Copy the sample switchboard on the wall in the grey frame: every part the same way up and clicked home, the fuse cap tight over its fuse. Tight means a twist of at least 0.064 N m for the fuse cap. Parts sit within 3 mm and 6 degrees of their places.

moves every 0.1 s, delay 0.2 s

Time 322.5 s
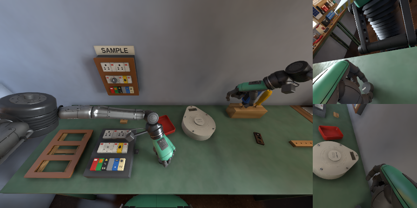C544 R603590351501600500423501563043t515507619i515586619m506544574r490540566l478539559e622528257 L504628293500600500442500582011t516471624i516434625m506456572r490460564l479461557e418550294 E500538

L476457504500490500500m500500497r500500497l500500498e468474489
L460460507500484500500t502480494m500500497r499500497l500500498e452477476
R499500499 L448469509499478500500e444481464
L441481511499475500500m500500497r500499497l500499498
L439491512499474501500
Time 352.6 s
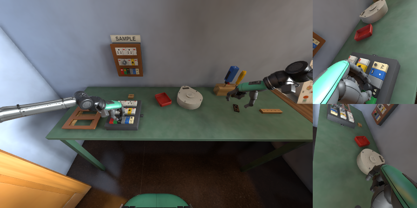C544 R603591351501600500423501563043t515507619i515586619m506544574r490540566l478539559e622528256 L444617344499600500430499428009t514468624i524442625m506446626r490457556l478458551e381539265 E500538

L502499498500539500500e512507517
L502499498500547500500
L502499498500554499500
L502499498500556499500e534510535
L501499498500556499500
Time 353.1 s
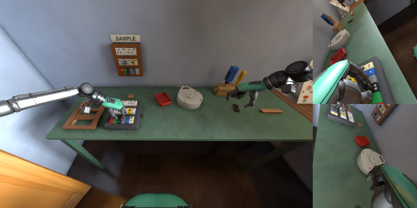C544 R603590351501600500423501563043t515507619i515586619m506544574r490540566l478539559e622528256 L444617344499600501400499498009t514468624i524442625m506446625r490457556l478458551e389543275 E500538

L500499498500556500500
L500499498500556501500e546502532
L500499498500556501500
L499499499501556501500
L498499499501556501500e534495516
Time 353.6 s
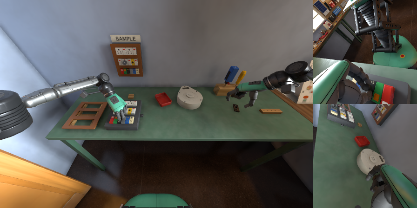C544 R603591351501600500423501563043t515507619i515586619m506544574r490540566l478539559e622528256 L444617344501600501445499583009t515468624i524443625m506446625r490457556l478458551e410546291 E500538

L498499499500549502500
L499499500500536502500
L499499500500521502500
hold
L499499500501502501500
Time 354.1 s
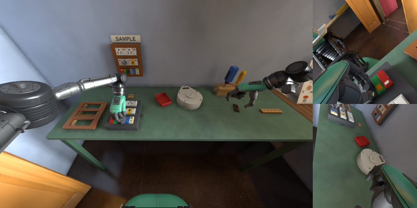C544 R603591351501600500423501563043t515507619i515586619m506544574r490540566l478539559e622528256 L444617343501600501515499599009t516468624i524442626m506447625r490457556l478458551e421544296 E500538

hold
hold
Lt500494498i499505498m500501499
L499498501499499500500t500499500i500501500m500501500
L499498501499493500500t500501500i500499500m500499500
L500498500499483501500t500502500i500499500m500499500
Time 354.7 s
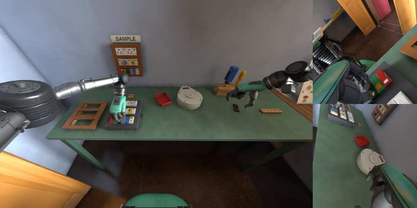C544 R603591351501600500423501563043t515507619i515586619m506544574r490540566l478539559e622528256 L444617343500600501517499599010t515469624i524442626m506446625r490457556l478458551e421544296 E500538

L500499500499467501500t500502500i500498499m500498499e492502497
L500499500500453500500t500503500i500498500m500498500
L500500500500446500500t500505500i500494500m500491500r500501502l500501501
L500500500500445499500t500503500m500491500r500500504l501502505e460502481
L500499500500444499500t500499500r500501504l500501503
